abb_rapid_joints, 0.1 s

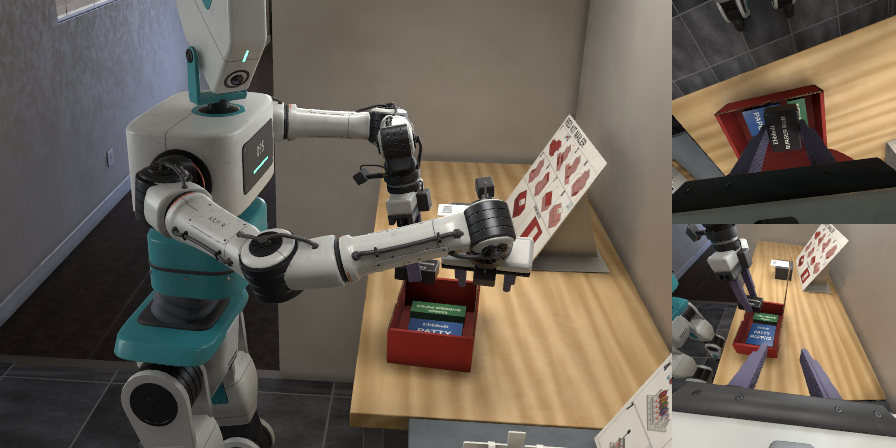R joints 84 42 -63 54 120 -94 109, 585 -220 234, 1 74 -67, 100 -2 -1, 60. L joints 86 16 -79 100 77 -99 76, 457 16 133, 20 -1 -98, 9 100 1, 54. Torso joints 402. Base. Camera 572 -1452 830, -17 91 -38, 98 19 1
T_ROB_R: MoveAbsJ [84.5,41.9,-63.3,53.7,119.8,-94.0,108.6], vmax, fine, tool0;
T_ROB_R: g_MoveTo 60.0;
T_ROB_L: MoveAbsJ [86.5,16.2,-78.8,100.3,76.9,-98.8,76.4], vmax, fine, tool0;
T_ROB_L: g_MoveTo 54.2;
Set_torso [401.7];
Set_base [0.0,0.0,0.0];

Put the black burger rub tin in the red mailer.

T_ROB_R: MoveAbsJ [84.4,42.0,-63.3,53.7,119.9,-94.0,108.5], vmax, fine, tool0;
T_ROB_L: MoveAbsJ [86.2,7.4,-80.1,88.2,73.9,-96.9,76.3], vmax, fine, tool0;
T_ROB_L: g_MoveTo 43.4;
